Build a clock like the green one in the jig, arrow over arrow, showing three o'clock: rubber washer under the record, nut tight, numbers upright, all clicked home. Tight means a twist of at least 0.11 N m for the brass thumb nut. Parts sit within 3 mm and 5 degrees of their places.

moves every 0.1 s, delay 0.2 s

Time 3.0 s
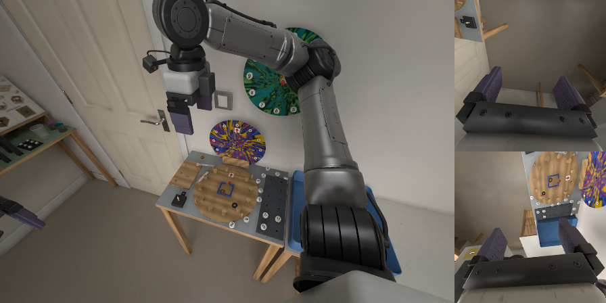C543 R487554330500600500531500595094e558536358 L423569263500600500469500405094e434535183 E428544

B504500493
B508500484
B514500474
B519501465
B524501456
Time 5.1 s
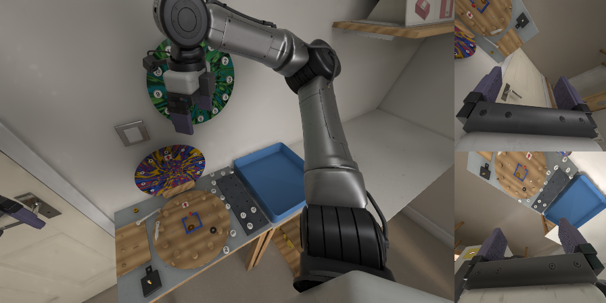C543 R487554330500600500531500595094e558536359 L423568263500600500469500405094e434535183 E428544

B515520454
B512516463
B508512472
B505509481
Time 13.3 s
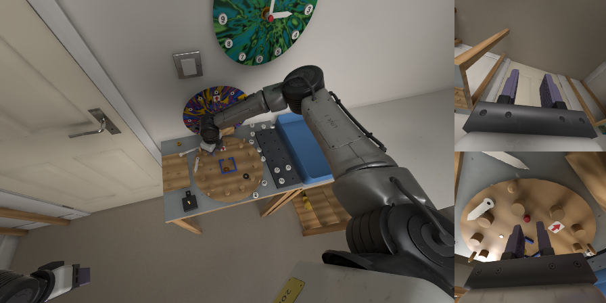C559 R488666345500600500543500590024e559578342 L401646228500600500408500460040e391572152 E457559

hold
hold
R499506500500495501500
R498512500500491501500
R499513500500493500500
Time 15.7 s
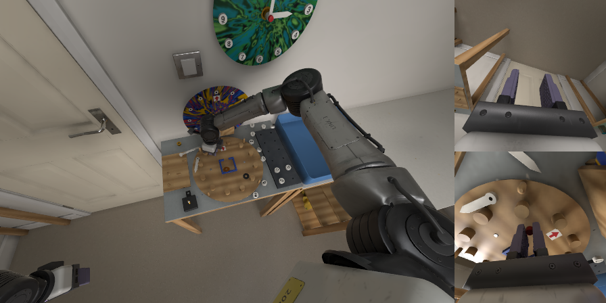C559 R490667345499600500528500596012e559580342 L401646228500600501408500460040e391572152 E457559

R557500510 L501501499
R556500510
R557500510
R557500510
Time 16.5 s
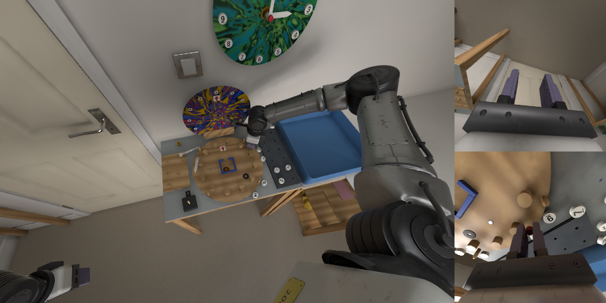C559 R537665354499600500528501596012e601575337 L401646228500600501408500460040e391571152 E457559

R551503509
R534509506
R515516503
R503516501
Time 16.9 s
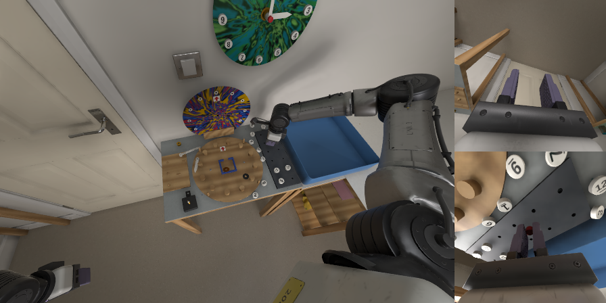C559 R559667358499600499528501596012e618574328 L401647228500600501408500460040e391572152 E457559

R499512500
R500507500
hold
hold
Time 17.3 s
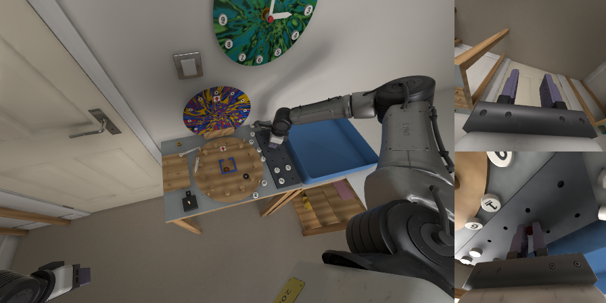C559 R561673358500600499528501596012e618576328 L401646228500600500408500460040e391572152 E457559

R500500500
R500500500500500500510
hold
hold
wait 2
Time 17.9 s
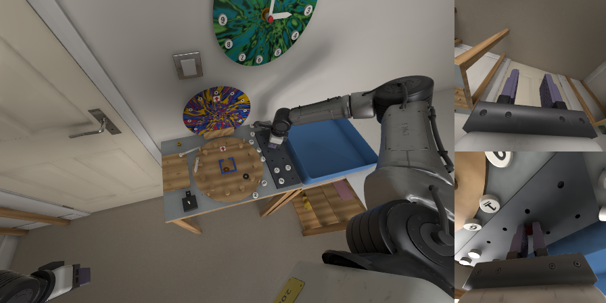C559 R561673358499600500528501596013e618576329 L401646228500600501408500460040e391572152 E457559

hold
R500499500
R500493500
R500487500
R500490500
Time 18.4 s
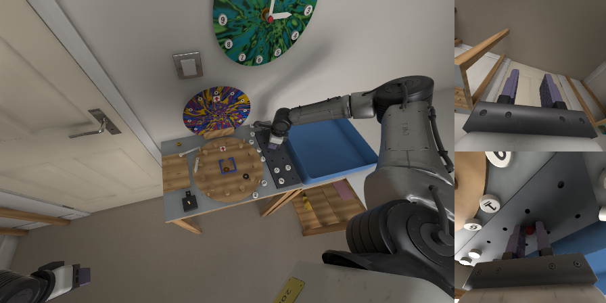C559 R561673358500600500528501596022e618576329 L401646228500600501408500460040e391572152 E457559

R500496500
hold
R500500500
R500499500500500500477
R495491497500499500500
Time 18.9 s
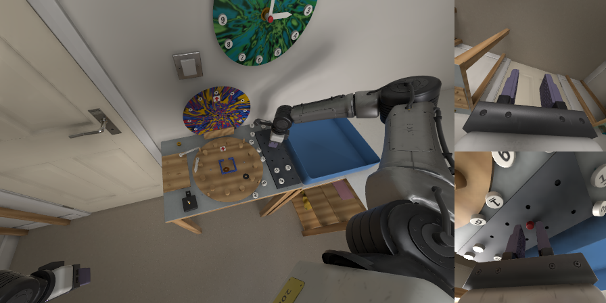C559 R561669358499600500528501596022e620575328 L401646228500600501408500460040e391572152 E457559

R487483493500497500500
R472486485500493500500
R458494477500490500500
R451499472500488500500
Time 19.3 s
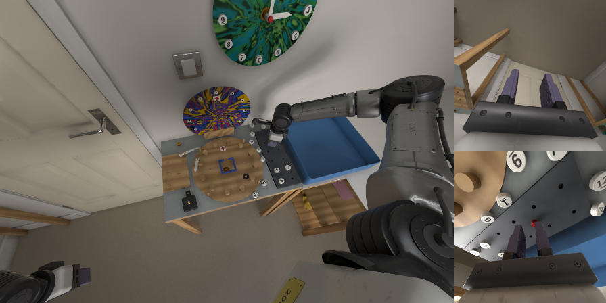C559 R557665356499600500525500597016e620574327 L401646228500600501408500460040e391572152 E457559

R451499472500488500500
R452499473500488500500
R451499473500488500500
R451499472500488500500e456503515
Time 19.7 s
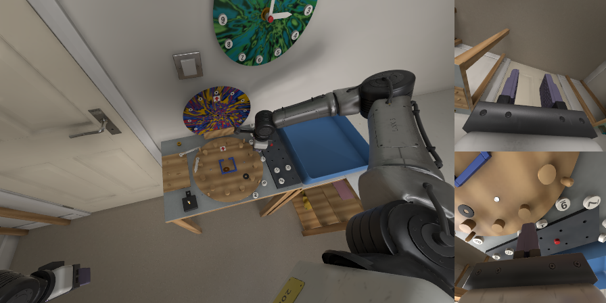C559 R537664345500600500508500600000e609575334 L401646228500600500408500460040e391572152 E457559

R451499472500488500500e451500514
R452499473499488500500
R453499474499488500500
R461499478500490500500
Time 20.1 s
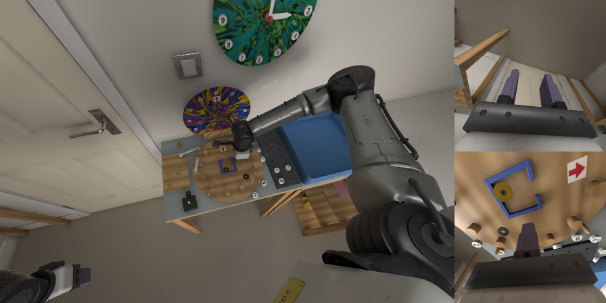C559 R516663333500600500490500599000e590576340 L401646228500600500408500460040e391571152 E457559

R471499483500493501500
R485500491500496501500
R495500497
hold
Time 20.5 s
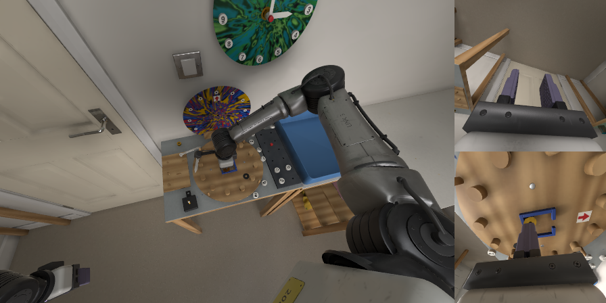C559 R501663324500600499477500597000e572578342 L401646228500600500408500460040e391571152 E457559

hold
R506504492
R512510485
R514516484
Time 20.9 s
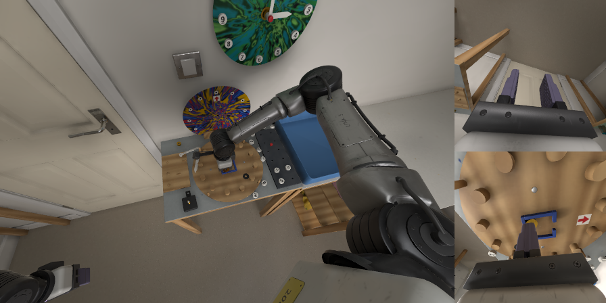C559 R501663324499600500476500597000e571578342 L401646228500600501408500460040e391571152 E457559

R510518488e501508499
R505516494e496506499
R501511498
hold
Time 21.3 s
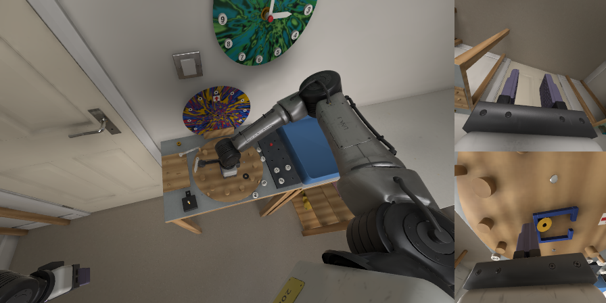C559 R506670318500600500476500597000e573582342 L401646228500600501408500460040e391572152 E457559

hold
R500500503
R499500505
R499500506
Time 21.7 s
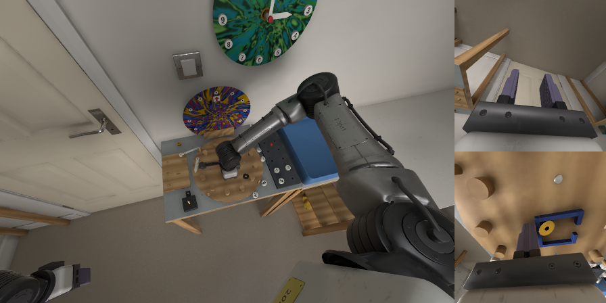C559 R506672318499600500476500597000e572583342 L401646228500600501408500460040e391572152 E457559

R498500509
hold
R498499509
R497493509
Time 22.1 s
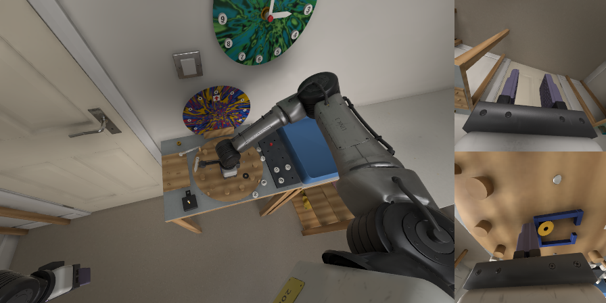C559 R506672319500600498476502597000e572583342 L401647228500600500408500460040e391572152 E457559

R495485508
R490476507
R489477501
R493488496
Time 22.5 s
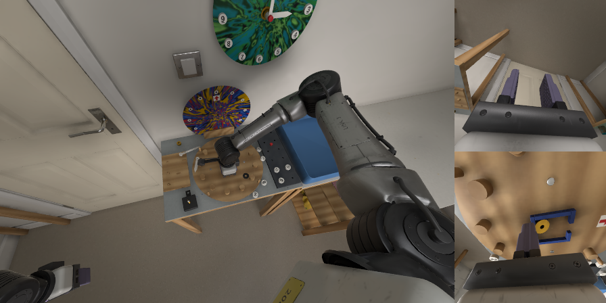C559 R504668320500600499476501597000e572582342 L401646228500600501408500460040e391572152 E457559

R497496498
hold
hold
hold
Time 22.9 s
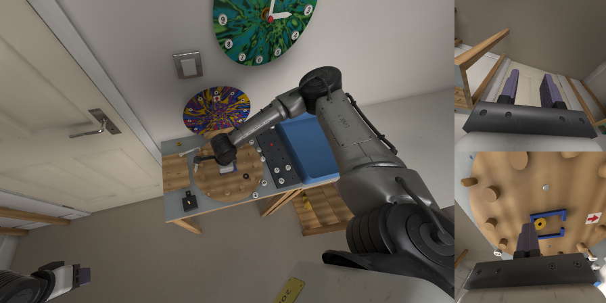C559 R502663320499600500476500597000e571579342 L401646228500600501408500460040e391572152 E457559

R501501501500508498500
R502501502501517496500
R502502502501525494500
R503503502500530493500e492501500
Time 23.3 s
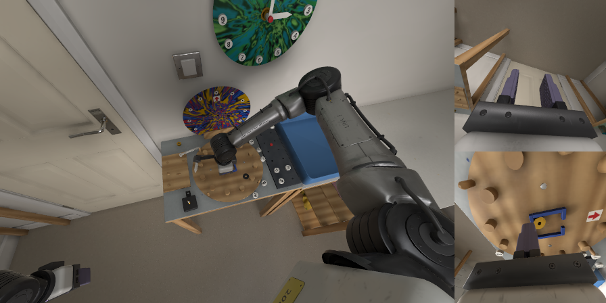C559 R502663320501600500484501599000e571579342 L401646228500600501408500460040e391572152 E457559

R503503502499533492500
R503503503498534492500
R503503502497535492500
R503503501496535492500
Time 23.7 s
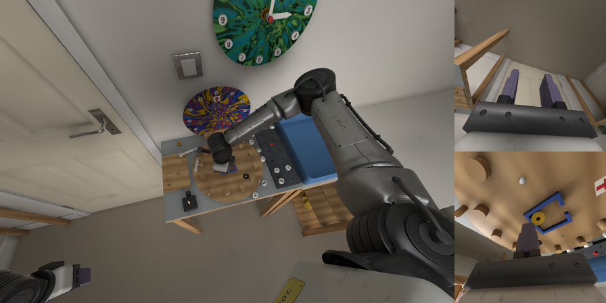C559 R503664321511599497528500596000e568580342 L401646228500600501408500460040e391572152 E457559

R502502501495534493500e503503500
R502503502494534494500
R502503502494535495500
R501503500493534496500
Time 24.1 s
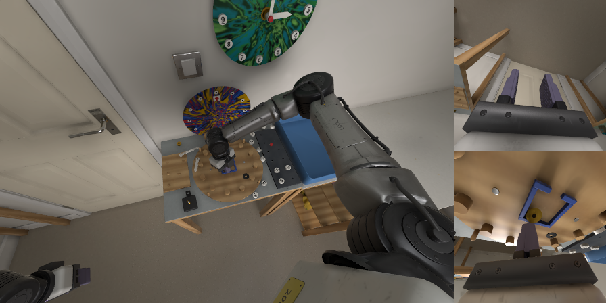C559 R504665321517597483571500570000e568583342 L401646228500600500408500460040e391571152 E457559

R501503500494529497500
R500504501495522498500e507503499
R500508502497513499500e502503499
R500512502e499505499
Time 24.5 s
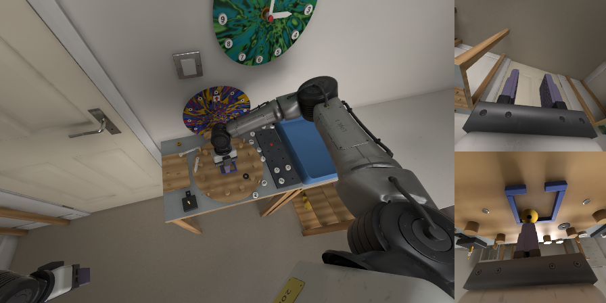C559 R505667322511594467595500531000e572585342 L401646228500600501408500460040e391571152 E457559

R500512499
R500508498
hold
hold
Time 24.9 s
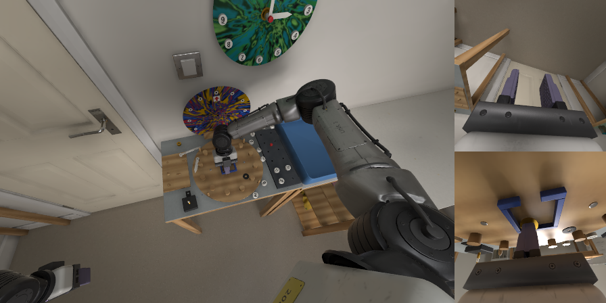C559 R505671322509593465597500523000e572588341 L401646228500600500408500460040e391572152 E457559

hold
R503503500
R504502501
R506502501
R507502501
R507502501
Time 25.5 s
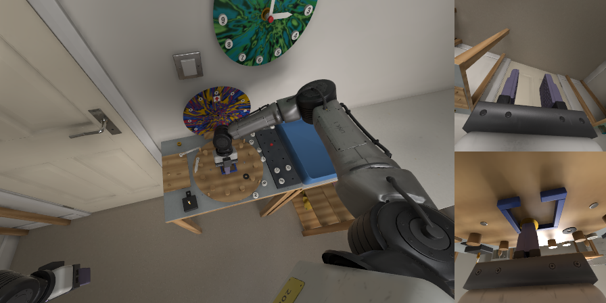C559 R505671322508593465597500524000e572588341 L401646228500600501408500460040e391572152 E457559

R506502500
hold
R503502499
hold
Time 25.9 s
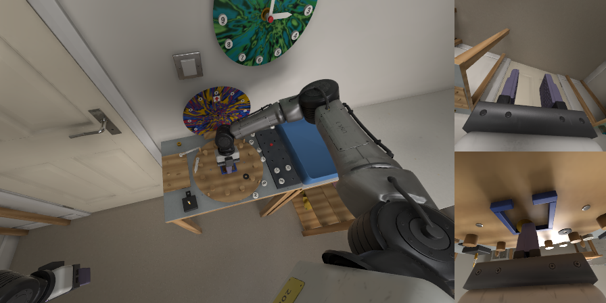C559 R507671323508593465597500524000e574588341 L401646228500600501408500460040e391572152 E457559

hold
hold
R500499499
R497497499
R492497498
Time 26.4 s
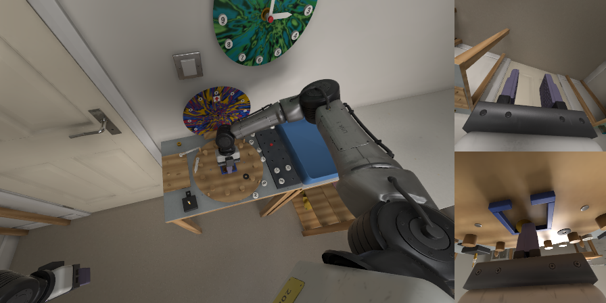C559 R507671323508593465597500524000e575588341 L401646228500600501408500460040e391572152 E457559

R489498498
R492501498
R498504498
hold
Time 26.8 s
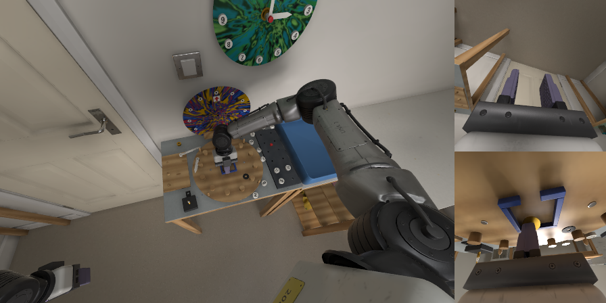C559 R504670322509593465597500524000e572588341 L401646228500600500408500460040e391572152 E457559

hold
R502501500
R505501501
R507501501
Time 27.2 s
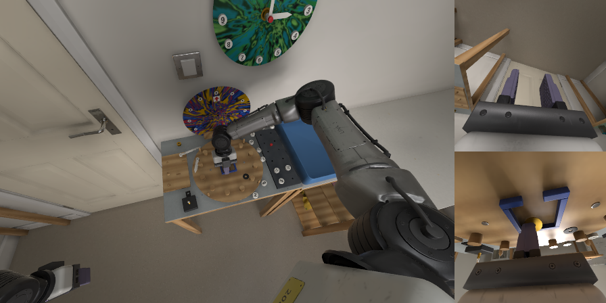C559 R504671322509593465597500524000e571588341 L401646228500600501408500460040e391572152 E457559

R508501501
hold
hold
hold
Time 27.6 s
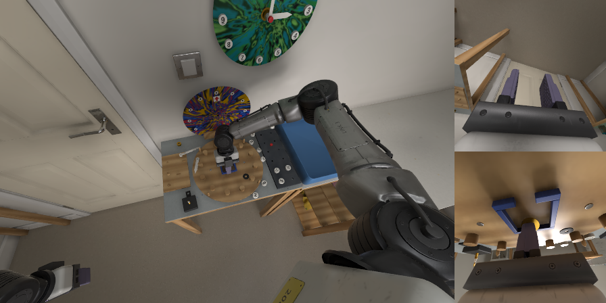C559 R506671322509593465597500524000e574588341 L401646228500600501408500460040e391572152 E457559

R503501500
R505501501
R506501501
R506501500
R504501500
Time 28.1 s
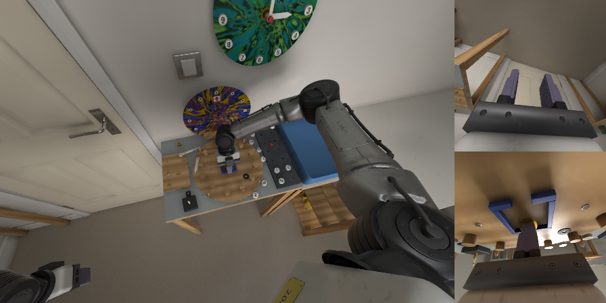C559 R507671323509593465597500524000e575588341 L401646228500600501408500460040e391572152 E457559

R502500500500500500500
R500496501
R498491503
R495486504501500500500
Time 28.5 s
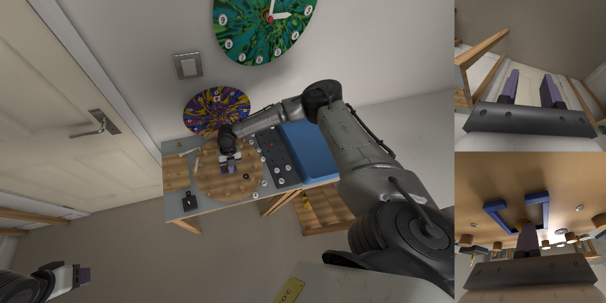C559 R509671323509593465597500524000e576588341 L401646228500600501408500460040e391572152 E457559

R494485503502500501500e498490502
R495490501
hold
R500500500
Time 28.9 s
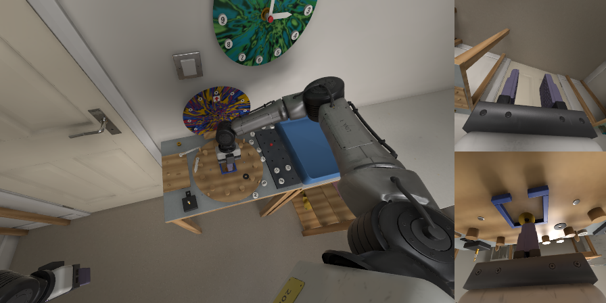C559 R507666324508594466597500524000e576585341 L401646228500600501408500460040e391572152 E457559

hold
hold
R501500498500500500534
R501499496
hold
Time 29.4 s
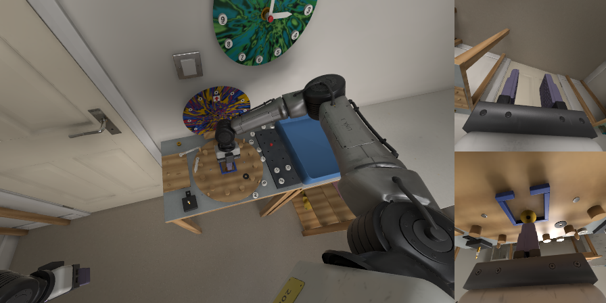C559 R507665324508594467597500524000e576584341 L401646228500600501408500460040e391572152 E457559

hold
R500500500
hold
hold
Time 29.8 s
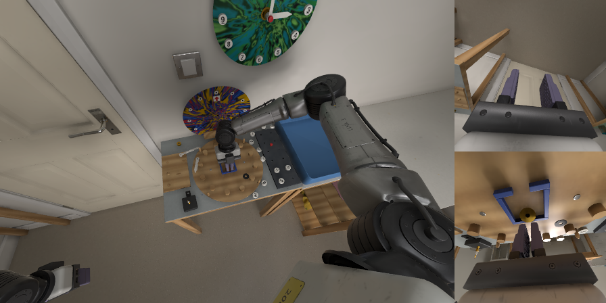C559 R507665323508594467597500524012e576584342 L401646228500600501408500460040e391572152 E457559

hold
hold
R499509500
R499518501500500499500
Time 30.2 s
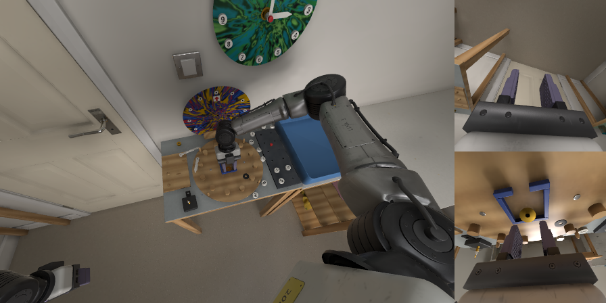C559 R507665323508594467597500524034e576584341 L401646228500600501408500460040e391572152 E457559

R499519500
R499513500
R500507500
hold
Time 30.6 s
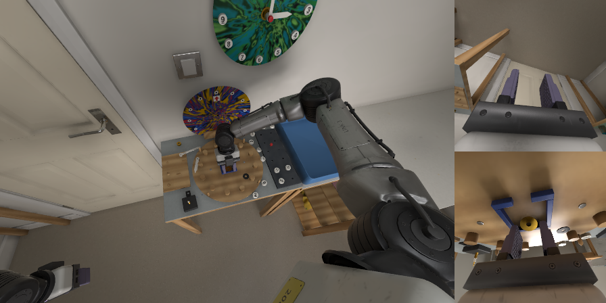C559 R507670323509594467597499524034e574587341 L401646228500600500408500460040e391572152 E457559

hold
R500502500500500500497
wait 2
R500502500501500500496
hold
